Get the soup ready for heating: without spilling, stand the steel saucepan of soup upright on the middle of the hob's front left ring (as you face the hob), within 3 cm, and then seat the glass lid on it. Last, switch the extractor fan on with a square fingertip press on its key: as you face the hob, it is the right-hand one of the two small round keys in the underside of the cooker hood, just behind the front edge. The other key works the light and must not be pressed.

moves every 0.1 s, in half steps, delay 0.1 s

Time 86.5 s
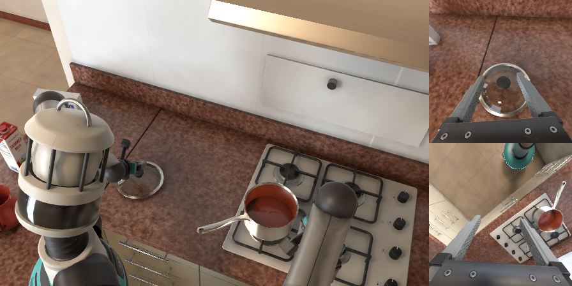C548 R547709351500600501462499592080e513662293 L431804494510571570599500486066e390702460

L509570514
L506566512500500500497
L502550507
L502532501e510528493
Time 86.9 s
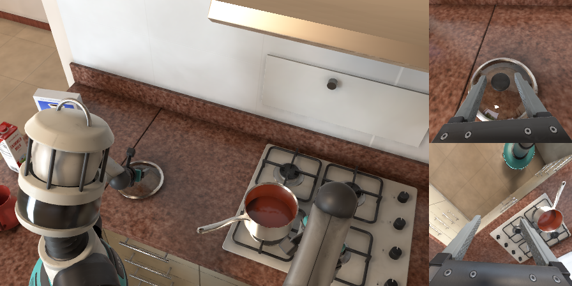C548 R547709351500600501462499592080e513662293 L433819497510571570599500486057e391717457

L501516498
hold
hold
L500500500500500500460
L499500502500500500460
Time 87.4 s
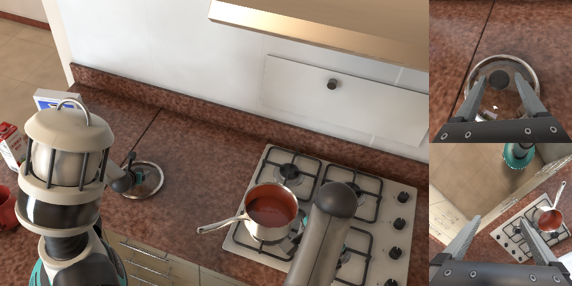C548 R547709351500600501462499592080e513662293 L433822497510571570599500486057e392720456

L500500500500500500460
L500498500500500500460
L500500500500500500460
hold
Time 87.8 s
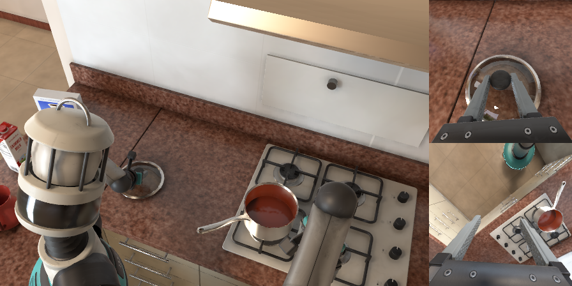C548 R547709351500600501462499592080e513662293 L433822497510571570599500486040e392720456

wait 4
L499498502
hold
hold
hold
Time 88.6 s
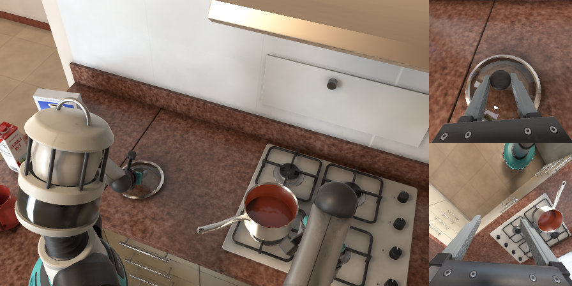C548 R547709351500600501462499592080e513662293 L433822498510571570599500486040e392720456

L504486498
L508468496
L516442495
L523418490
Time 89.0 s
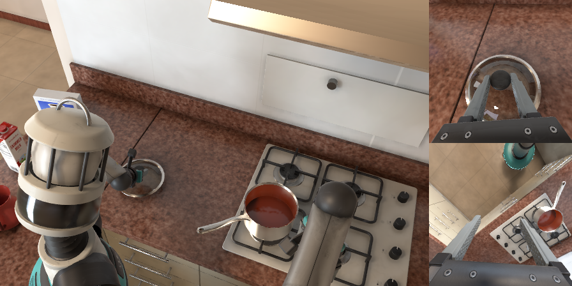C548 R547709351500600501462499592080e513662293 L434817497510571570599500486040e392718457

L528404489
L532398487
L539398485500502500500
L549402482500506500500
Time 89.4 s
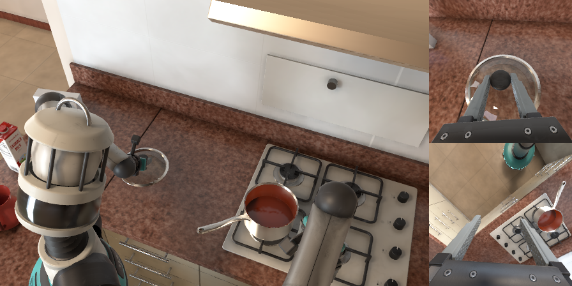C548 R547709351500600501462499592080e513662293 L440796494511571570599500485040e391703460

L563412477502510501500
L573424470500514500500
L584438466500520500500
L593452463500524500500
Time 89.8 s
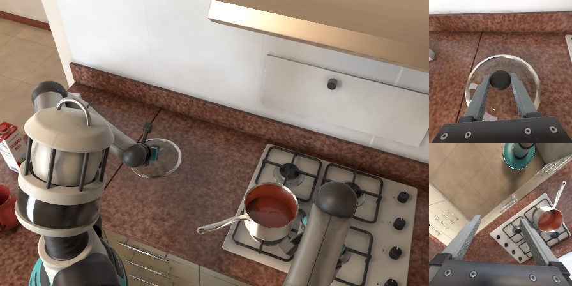C548 R547709351500600501462499592080e513662293 L454778489516571568597500476040e392694461

L601468459500526500500
L605480457501528498500
L605490457500530497500
L605494457498530499500
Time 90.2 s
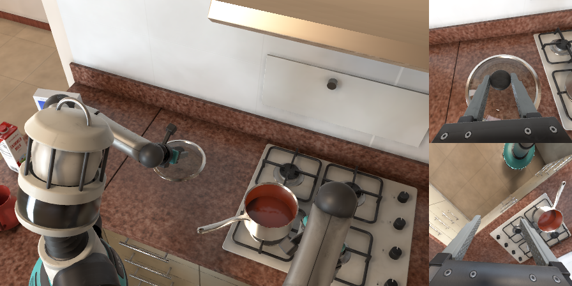C548 R547709351500600501462499592080e513662293 L476771480530571564591500458040e395706461

L607494455500530500500
L608494454500530500500
L606496453500532500500
L605496454498532499500
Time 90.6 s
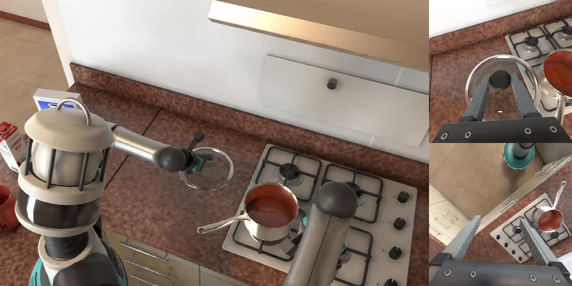C548 R547709351500600501462499592080e513662293 L499770470543571556579500438040e407722459

L605496454498530499500
L605494454500530500500
L603494453500532500500
L603496453498532499500
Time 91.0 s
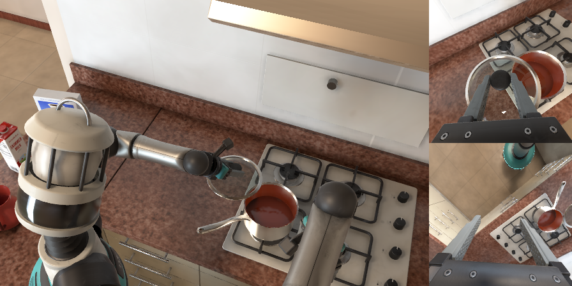C548 R547709351500600501462499592080e513662293 L522769460555571544562501422040e423730455

L603496453498530499500
L599498455498530499500
L581512463498524499500
L555526474500516497500
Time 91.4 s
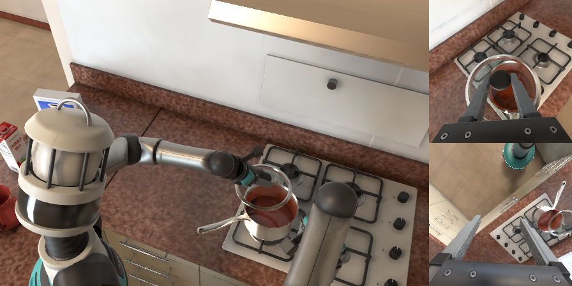C548 R547709351500600501462499592080e513662293 L544769450563571530543500410040e439732450

L526532485501510498500
L508528496500504500500
L498518499
hold
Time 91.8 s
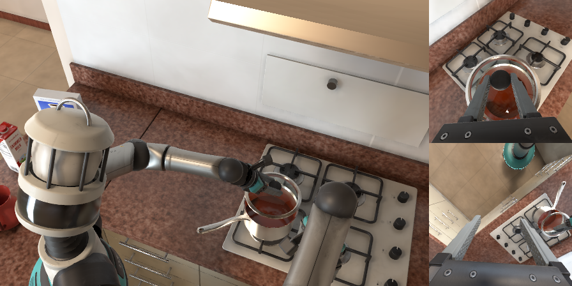C548 R547709351500600501462499592080e513662293 L550775447565571527537500407040e444734446

hold
hold
L500504500
L500512497500500497500
L498522496
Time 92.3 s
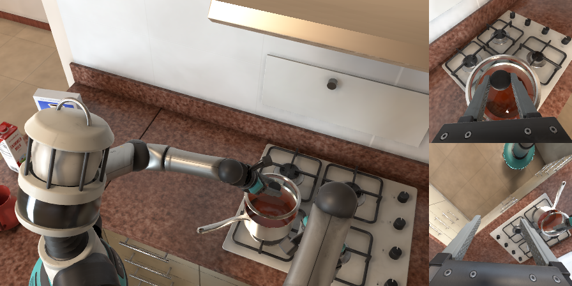C548 R547709351500600501462499592080e513662293 L550776447566571526538500407040e444734446

L498528496502500497500
L500526497
L500522497
L500516497498500499500
